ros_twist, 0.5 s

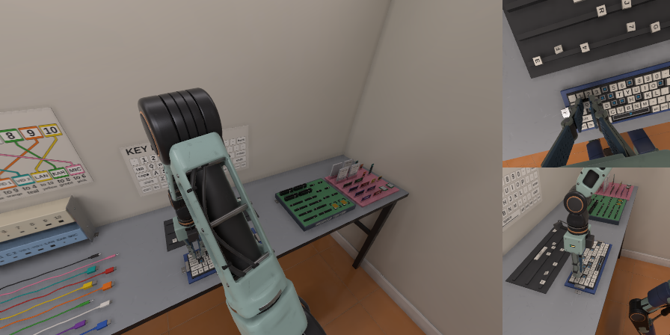R 459 9 44, -1 0 -100, -17 -99 0, 15. Camera -7 84 716, 68 -47 -56, -57 -82 0

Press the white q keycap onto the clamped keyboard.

twist: {linear: {x: 0.000, y: 0.000, z: -0.008}, angular: {x: 0.00, y: 0.00, z: 0.00}}
gripper: {position: 0.030}
